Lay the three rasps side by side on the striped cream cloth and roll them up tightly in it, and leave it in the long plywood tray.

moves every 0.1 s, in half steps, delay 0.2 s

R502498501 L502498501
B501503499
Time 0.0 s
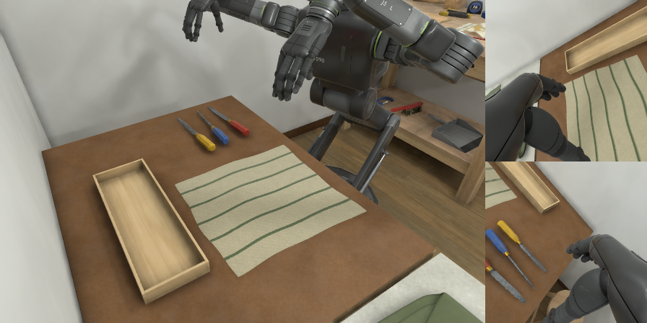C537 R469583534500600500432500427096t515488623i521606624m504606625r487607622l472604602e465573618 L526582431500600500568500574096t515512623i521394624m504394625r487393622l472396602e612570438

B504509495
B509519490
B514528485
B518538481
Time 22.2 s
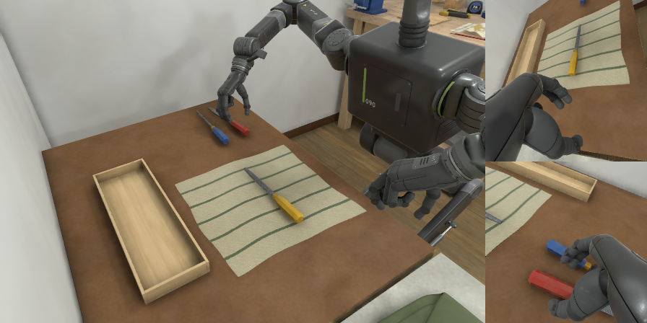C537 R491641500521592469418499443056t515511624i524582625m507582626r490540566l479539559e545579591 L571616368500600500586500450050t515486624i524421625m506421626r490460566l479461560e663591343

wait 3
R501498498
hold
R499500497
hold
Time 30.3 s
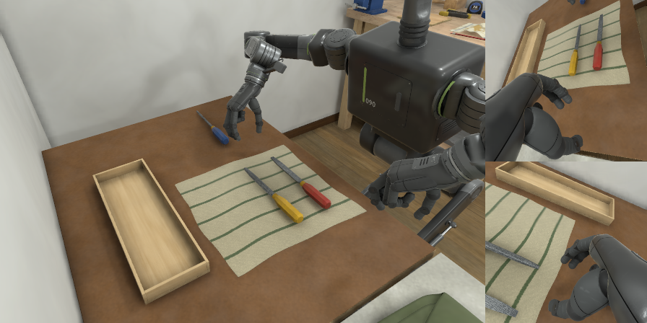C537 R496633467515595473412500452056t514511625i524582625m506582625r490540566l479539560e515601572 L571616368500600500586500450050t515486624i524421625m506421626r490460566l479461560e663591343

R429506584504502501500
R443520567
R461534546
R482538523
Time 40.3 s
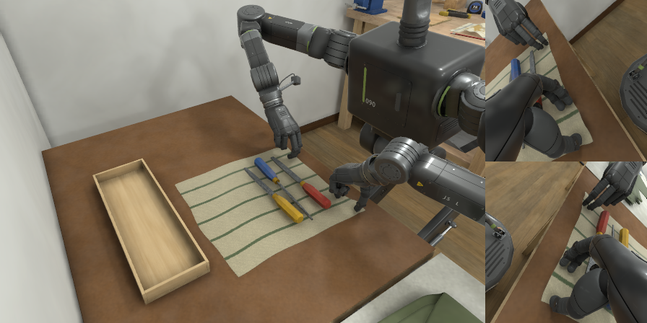C537 R529650464500600499550500414043t515516625i524576626m506573625r490540566l478539559e504583558 L562650409500600500551500414042t515483624i524425625m506426625r490460566l479461560e631608337

R503506499t500506500i500493500m500495500 L501504504t500496500i500505500m500505500
R503504497t500506500i500493500m500495500 L499504504t500496500i500505500m500505500
Rt500506499i499492499m500495500 L499504504t500496500i500505500m500505500
R503506499t500506499i499491499m500495500 Lt500496500i500505500m500505500
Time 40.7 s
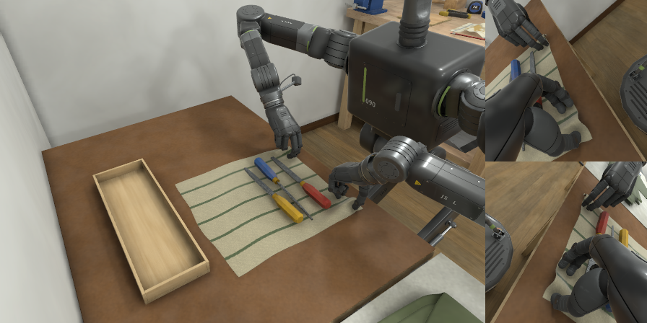C537 R529650463500600499550499414032t515521625i524571626m506567625r490540566l478539559e504583557 L561650410500600500551500414034t515479624i524429625m506432625r490460566l479461560e629608337

R503506499t500506500i499496499m500495500 L501506504t500495500i500505500m500505500
R503504499m500495500 L501506504i500506500m500505500
R503504499t500504500m500495500 L501504504t500495500i500506500m500505500
R503504497t501506500i500499500m500495500 L499504504t501495500i500506500m500505500
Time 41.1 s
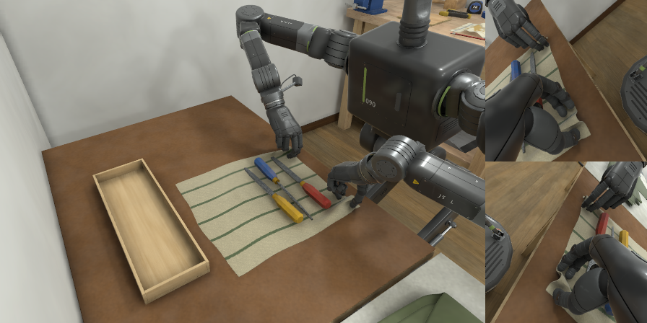C537 R530650462500600499550499414022t514527625i524567626m506561625r490540566l478539559e503583556 L561650411499600500551501414024t514475624i524433626m506438625r490460566l479461560e628608337

R504504495m500495500 Lt501495500i500507500m500505500
R504504495t501506500m500495500 L501506503t500495500i500507500m500505500
R504504495t500506500m500495500 L501506503t500495500i500503499m500505500
R504504495501500498500t500506500m500494500 L501506503t500495500i499501499m500505500
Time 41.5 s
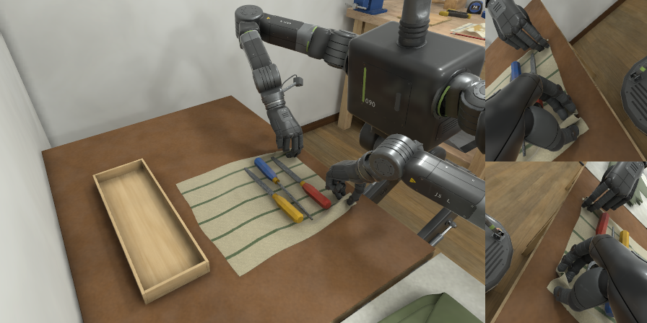C537 R530650462499600500550500414014t515531625i523566625m506555626r490540566l478539559e502583555 L560650412499600500551501414013t515469624i524439626m506444625r490460566l479461560e627609338

Rt500507500m500494500 L501504503t500495500m500505500
R503504497t501507499m500495499 L499504502t500494500m500506500
R503506497t501508499 L499504504t500494499
R503504499t501507498i500497499 L501506503t500493499m500501499
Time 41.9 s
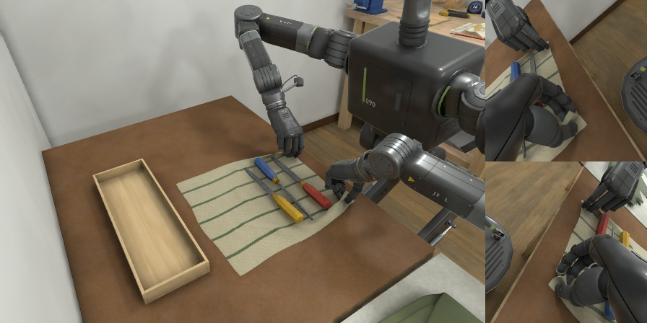C537 R530650461500600500550500414007t514536625i523566626m506550626r490540566l478539559e502582554 L560650412500600500551500414006t515466625i523440625m507449626r490460566l479461560e626609338

Rt502512496i500495499m500494497r500500498l501500499 Lt501492498i500503500m499504498r500500499l500500499
Rt502517494i499492498m499491496r500500497l501500497 Lt501486496i500505499m499506497r500500497l500500497
R502504501t502518494 Lt502483494i499507498m499509496l501500497
Rm499491496r500500497 Lt501483494i499506498r500500497
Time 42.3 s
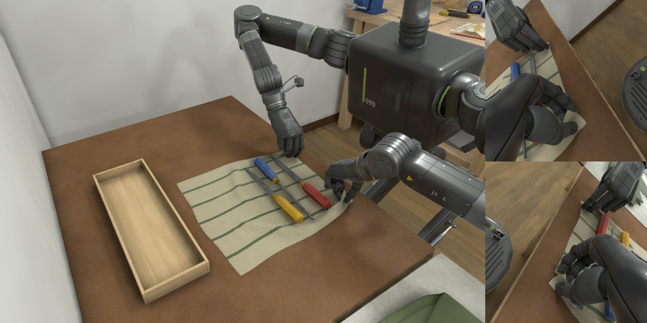C537 R531650460500600500550500414003t515538625i523561624m507549626r490540565l479539558e502582554 L560650413500600500550500414003t515464625i523442625m506450626r490460565l479461559e625609338

Rr500500497l501501498 Lm499509496r500500497l501499498
Rl501501498 Ll501500498
R498494499r500500497l500501498 L499496497r500500497l500500498
R491480495i500498499l500500498 L492480493r500500497l500500498
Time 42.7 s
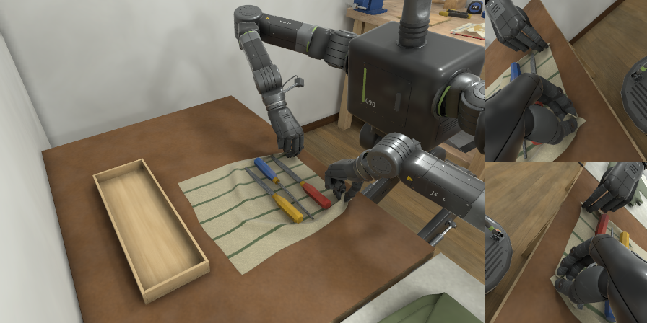C537 R531650460500600499550500414000t517541624i523558624m507549626r491540561l479540555e502583554 L559650413500600500550500414000t516461624i523446624m506450626r490460561l479460556e625609338

R479462487i500498500r499500497l500500498 L479462487503500499500l500500498
R467452480m498490495l500500498 L465452480r500499497l500499498
R456454474r500501498l500501498 L453454471l500499498
R447466469 L443468468
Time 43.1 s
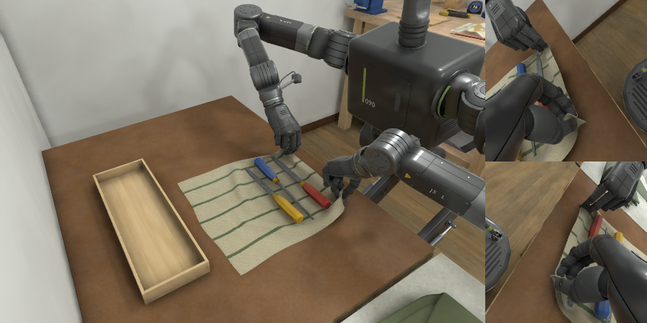C537 R526643458500600500550500414000t518541624i523558624m507550627r490540558l479540553e502581553 L555644410500600501550500414000t516461624i523446624m506451626r490460558l479460553e623607337

R442480466t499514495r500501499l500501499e487488470 L440480465r499499499l500499499
R440488465r499501499l500501499 L436488464l500499499
R438492464 L437492462r499499499
R436498464i500498499r500501499 L436498464r500499499
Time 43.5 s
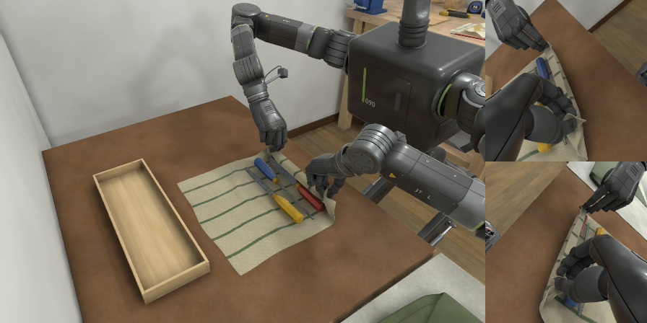C537 R514639451501600500550500414000t518542624i523558624m506549627r490541557l478541551e499579547 L543639403501600501550500414000t516461624i523446624m506451626r490458557l478459551e615606338

R436504464r500502499 L436504464r500498499
R436508464499502502500e485504457 L436508464e459500509
R444512466 L442512466t500486495e463500511
R455514472 L455516472
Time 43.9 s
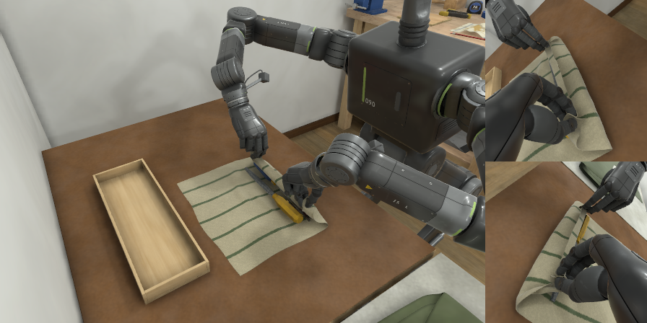C537 R501639443501600500550500413000t518543624i523558624m506549627r490543556l478542551e496580538 L529640395501600501550501414000t516461624i523446624m506451626r490457556l478458551e607607340

R468516481 L468518481
R484520492 L486520491
R494514498 L494512498
L500506500
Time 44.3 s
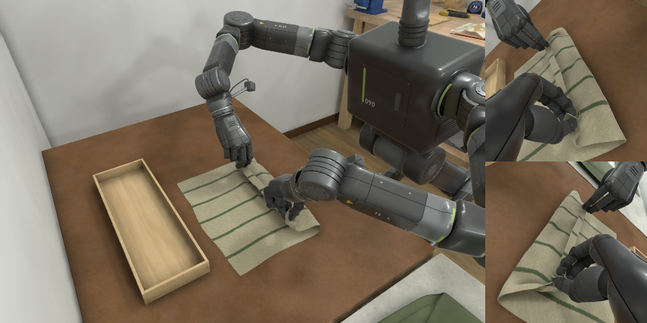C537 R493643439500600500550500413000t518543624i523558624m506549627r490543556l478542551e494582533 L521643391501600501550500414000t516461624i523445624m506450626r490457556l478458551e602608342

hold
hold
R502498501
hold
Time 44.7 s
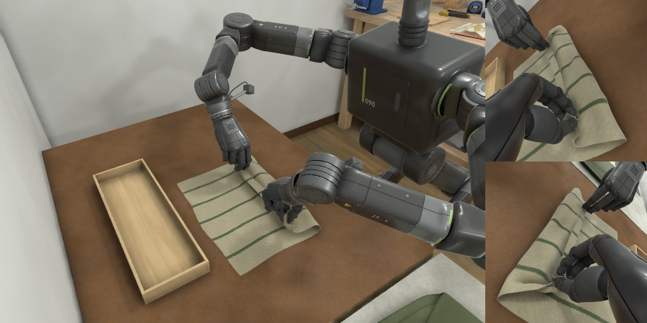C537 R493644439500600500550500413000t518543624i523558624m506549627r490543556l478542551e494583533 L521644391500600501550500414000t516461624i523445624m506450626r490457556l478458551e602608342

hold
R504498499
hold
hold
hold
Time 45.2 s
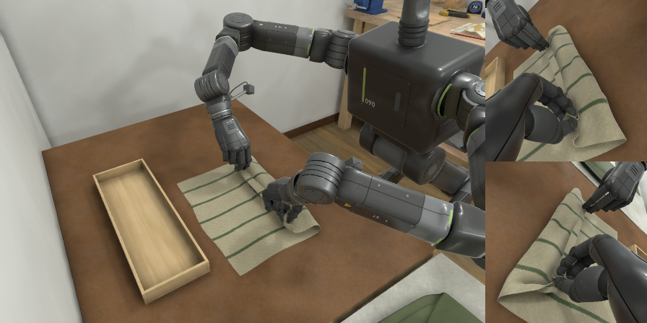C537 R493644439500600500550500413000t518543624i523558624m506549627r490543556l478542551e494583533 L521644390500600501550500414000t516461624i523445624m506450626r490457556l478458551e602609342

hold
R499496504t498509496i499500500m500495496r500500501l500500501 L503496497t500490496i500499500m500504497r500501501l500500501
R497494508t497493500i500509501m501510499r500500503l501498502 L506494494t499505500i501489502m501490500r500500503l500500503
R497492509t497476501i501518502m500523500r500498508l501498504 L507494492t498521500i500483501m501473501r500502508l501502506
